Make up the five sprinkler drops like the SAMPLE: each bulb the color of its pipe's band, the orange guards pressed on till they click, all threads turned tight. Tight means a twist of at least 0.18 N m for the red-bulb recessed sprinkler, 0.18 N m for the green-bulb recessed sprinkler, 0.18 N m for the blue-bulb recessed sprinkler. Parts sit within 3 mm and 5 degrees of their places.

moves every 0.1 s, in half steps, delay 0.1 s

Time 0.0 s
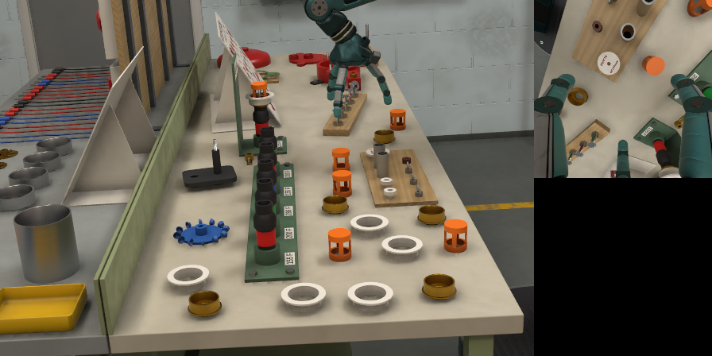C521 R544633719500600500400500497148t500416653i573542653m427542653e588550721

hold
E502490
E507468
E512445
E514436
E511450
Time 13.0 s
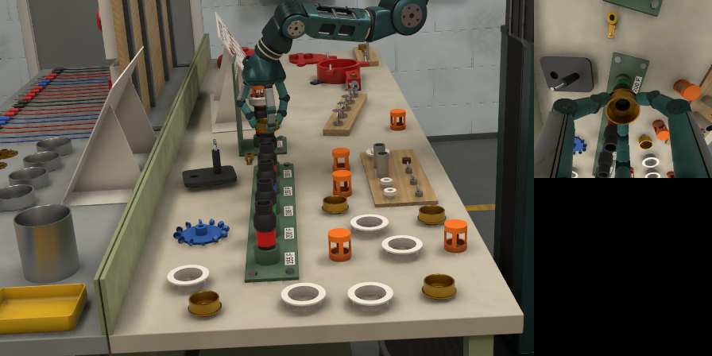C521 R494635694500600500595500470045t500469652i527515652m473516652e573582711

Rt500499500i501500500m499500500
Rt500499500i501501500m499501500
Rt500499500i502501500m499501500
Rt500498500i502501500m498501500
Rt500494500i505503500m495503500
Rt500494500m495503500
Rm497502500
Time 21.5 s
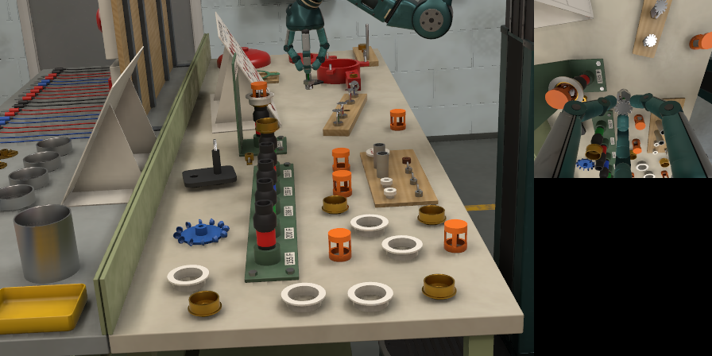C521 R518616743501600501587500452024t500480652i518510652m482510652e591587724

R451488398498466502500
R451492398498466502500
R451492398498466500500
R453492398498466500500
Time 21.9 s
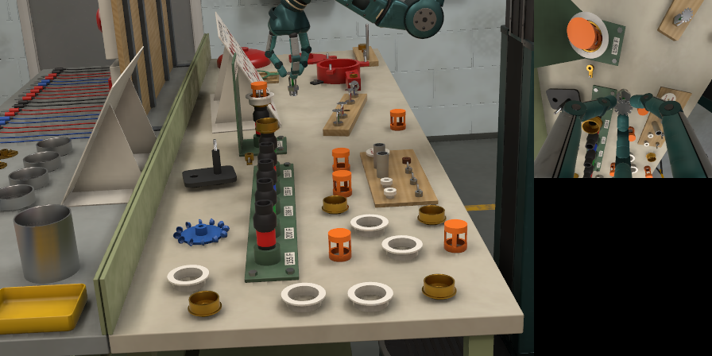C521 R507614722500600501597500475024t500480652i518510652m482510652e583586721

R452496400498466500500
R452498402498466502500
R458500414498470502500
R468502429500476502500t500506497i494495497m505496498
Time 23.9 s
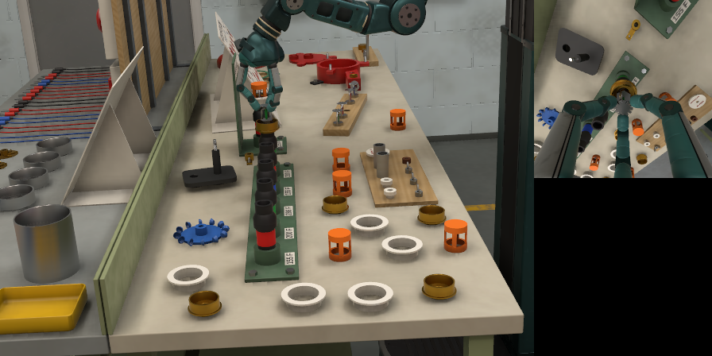C521 R493625694500600500600500507024t500481652i518510652m482510652e573582713

hold
hold
hold
R502502500500550498500
R502500500500598498500
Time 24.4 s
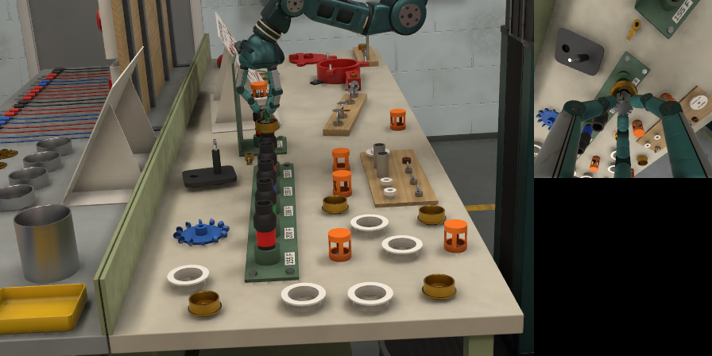C521 R493625694501600500600499495024t500480652i518510652m482510652e572582712

R502500500500620500500
R500502500500624500500
R500500500502624500500
R500500500502616500500
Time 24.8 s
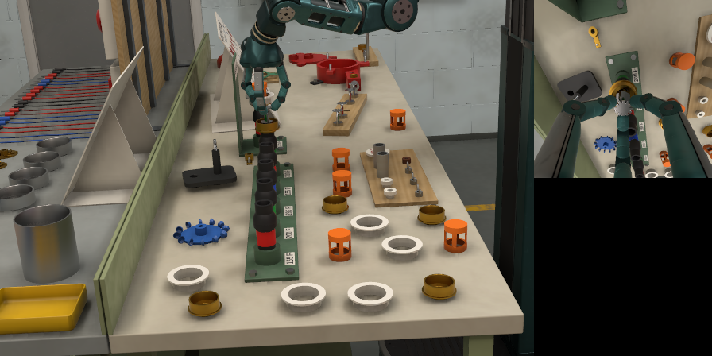C521 R493626694500600499568499426024t500480652i518510652m482510652e567579707

R500500500502574500500
R500498500502528498500
hold
hold
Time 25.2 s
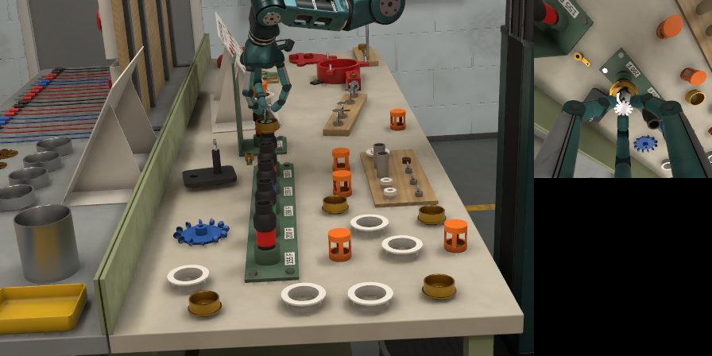C521 R493625694500600500530500405024t500481652i518510652m482510652e559573703

Rt500504499i495497498m505497498
R502498500500490500500t500501499i498499499m502499499
R502498500500452500500t500499500i501500500m499500500
R502500500498414500500t500499500i501501500m499501500
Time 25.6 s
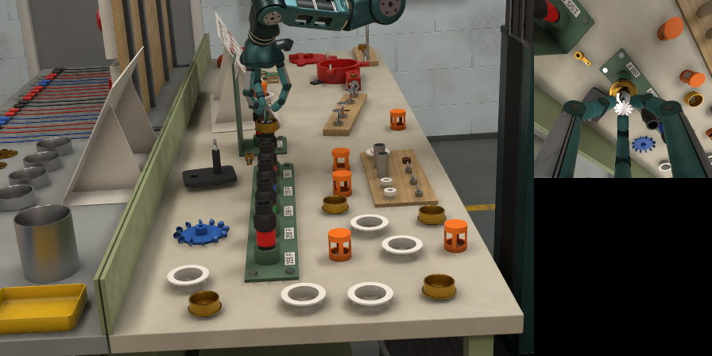C521 R493625694500600500536500407025t500480652i518511652m482511652e560574703

R502498500500394500500t500498500i502501500m498501500
R500498500500390500500t500498500i503501500m498501500
R500500500500390500500t500497500m497502500
R498502500500398502500i502501500
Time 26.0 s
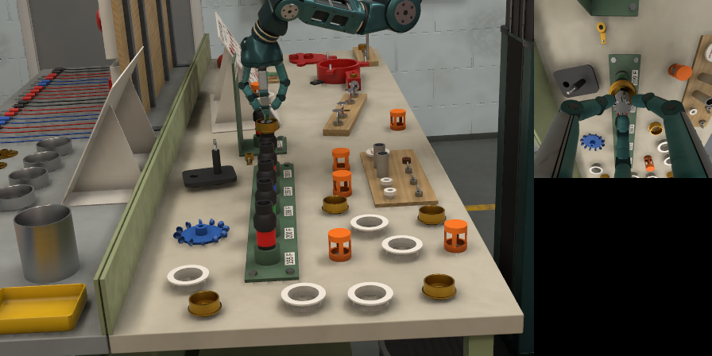C521 R494625694501600500594499467031t500477652i521512652m479512652e570581710

R498500502500436502500t500498500
R500500502500476502500i501501500
Rt500499500
Rt500499500
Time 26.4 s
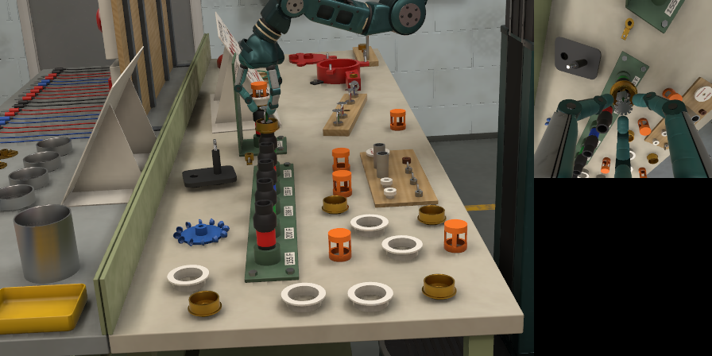C521 R493625694500600500600500495034t500475652i522513652m477513652e573582712

R496500501
R477498502
R464498500
R476498484
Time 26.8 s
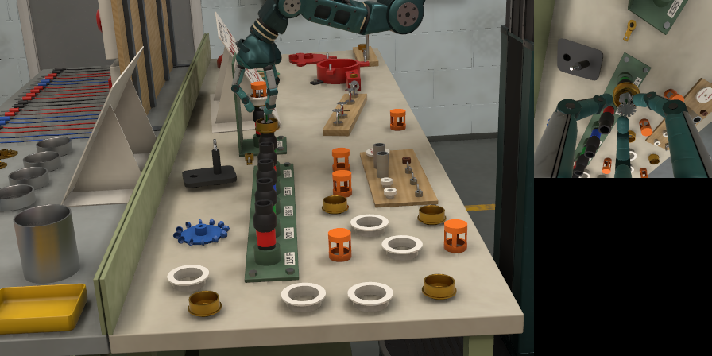C521 R489625694500600500600500495035t500474652i522513652m477513652e569580711

R504500468
R528500468
R545500475498500500500
R548500492i490494497
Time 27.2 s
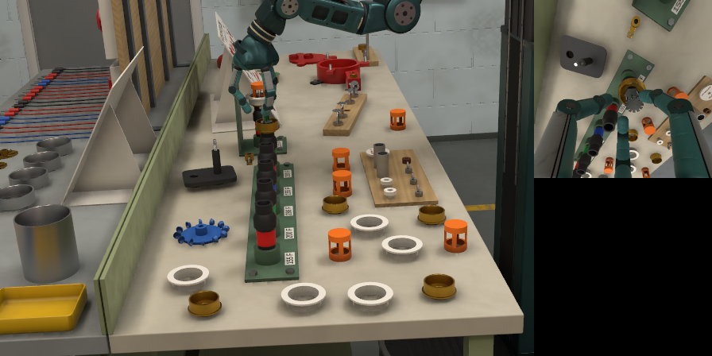C521 R492625690500600501600500495042t500474652i531518654m477513652e570580710

R540500513i490494497
R525502533i496498499
R508504548i500500501
R495508554t500506499i502501501
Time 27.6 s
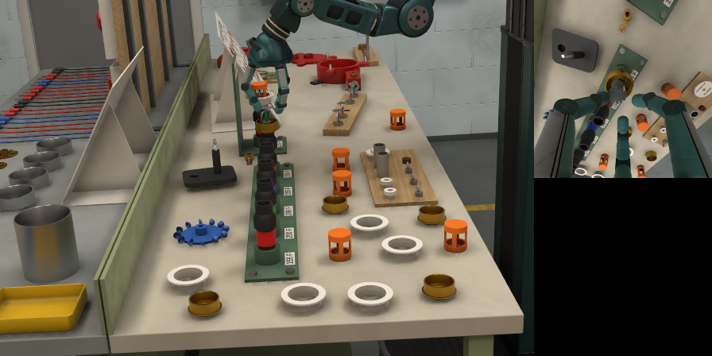C521 R497624693498600500600502496039t500466654i521512652m477513652e577583713

R482506544t500510498
R466500518t500508498
R458498497t500501499
R455498476t500498500
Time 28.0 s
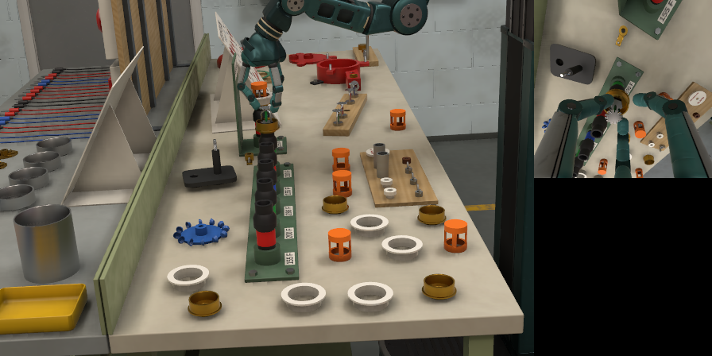C521 R493625699501600500600499496040t500476652i523513652m469518654e572582714

R461500465m509495498
R485502461m511494497
R509500461m505497498
R532498469m501500500
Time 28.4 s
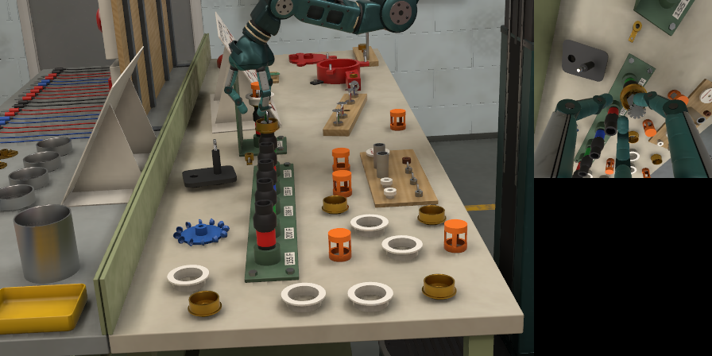C521 R488625692500600501600500495038t500474652i527516654m479512652e568580710

R549500474
R551500488498500500500i491495497
R539500511i491495497m499501500
R522502534i497498499
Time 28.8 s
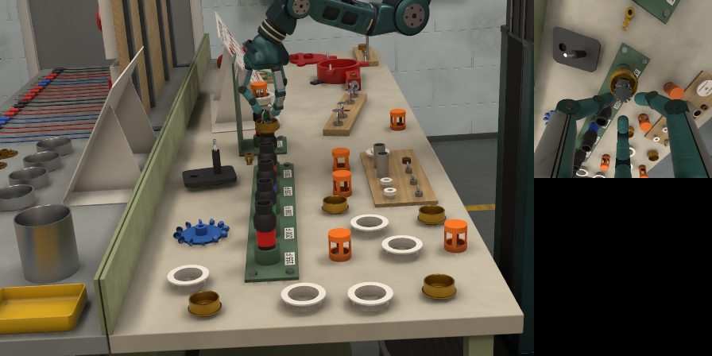C521 R498625690499600500600501496036t500472653i522513652m478513653e576583711

R507504550i500500501
R494508556t500505499
R482508546t500509498
R466502520t500508498
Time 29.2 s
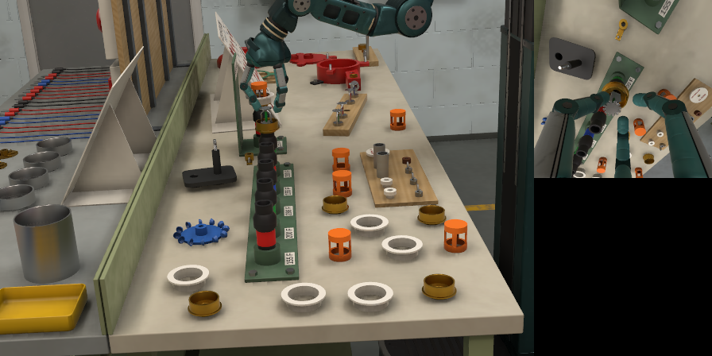C521 R497626698500600500600500496037t500471653i522513653m477513652e577584714

R458498497t500501500
R456498474
R460500464m509495498
R482502462t500499500m511494497
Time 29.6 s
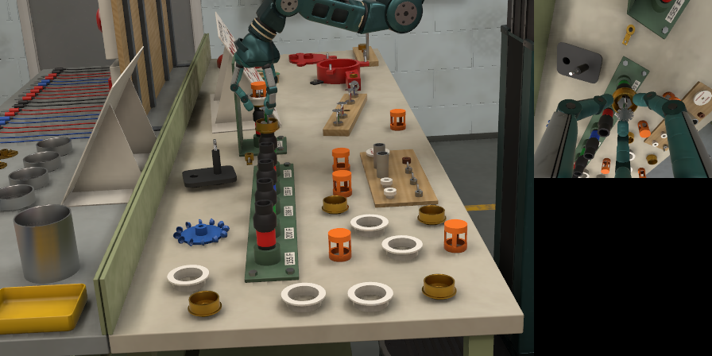C521 R490625696500600500600500496039t500475652i523513653m472516654e570581713

R509500461m505497499
R534498469m501500500
R549500474i496498498
R551500488i491495496m498501500
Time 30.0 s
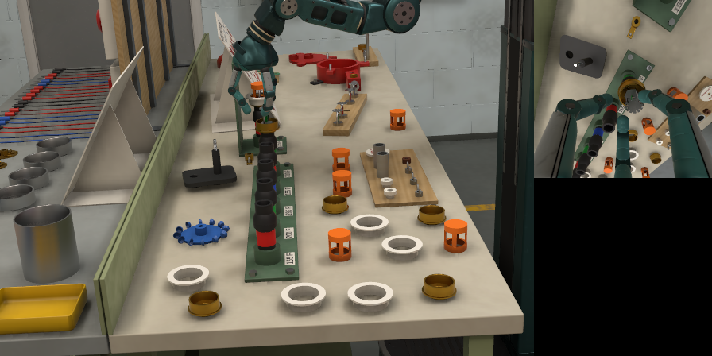C521 R493625690500600500600500496039t500474652i529516654m478512652e572581710

R539500511i491495496
R520502534i497498499
R507504550i500500501
R494506556t500505499
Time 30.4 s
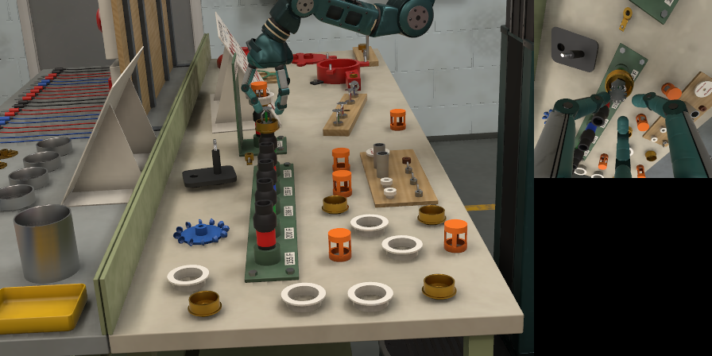C521 R497625693499600499600501496040t500467654i521512652m477513652e577583713

R484508546t500509498i501501501
R466502520t500508498
R458498497t500501500
R456498474
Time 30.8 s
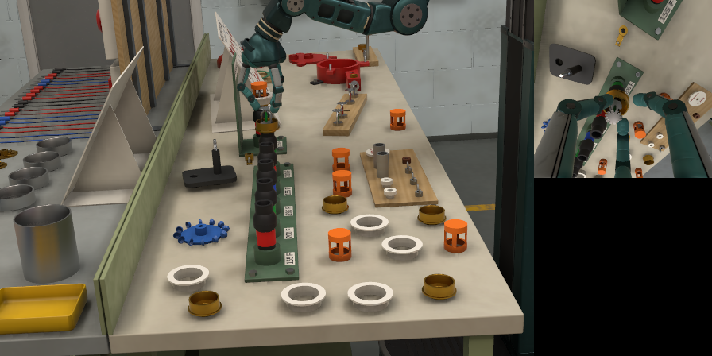C521 R494626699501600500600499496039t500476652i522513652m471517653e574583714

R460500463m510495498
R483502460t500499500m511494497
R509500463m505497499
R534498469m501500500
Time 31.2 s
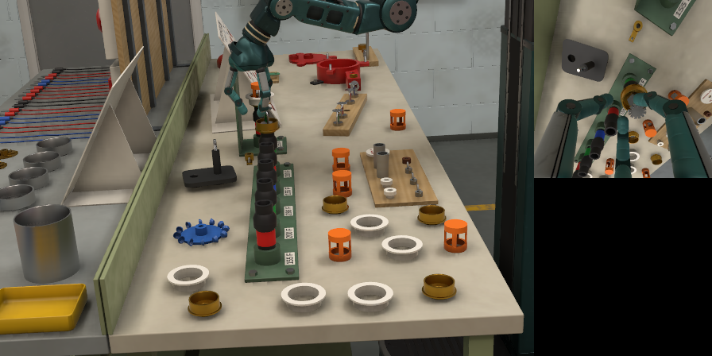C521 R488626692500600501600500496037t500474652i527515654m479512652e568580710

R549500474m499501501
R551500488i491495497
R539500511i491495497
R522502534i497498499
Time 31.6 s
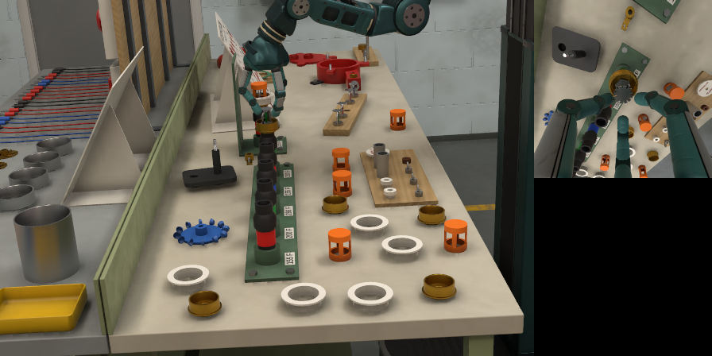C521 R498625690499600500600501496036t500472653i522513652m478513653e576583712

R507504550i500500501
R494506556i501501501
R484506546t500509498
R466500520t500508498
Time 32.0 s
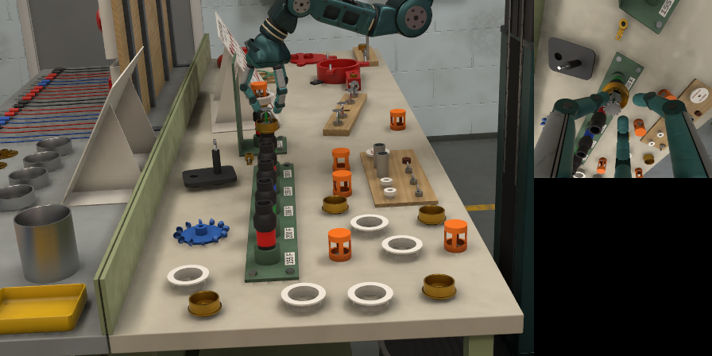C521 R496626699500600500600500496036t500473653i522513653m478513653e576583714

R458500497t500502500
R456500474t500499501
R460500463t500498501m509495497
R483502460m511494496
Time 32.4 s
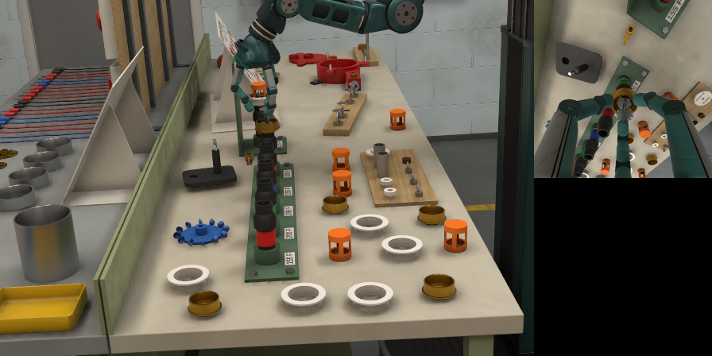C521 R489626695500600500600500496037t500474653i522513653m474515653e569580712

R509500463m505497498
R534498469m501500500
R549500474m498501501
R549500488i491495497
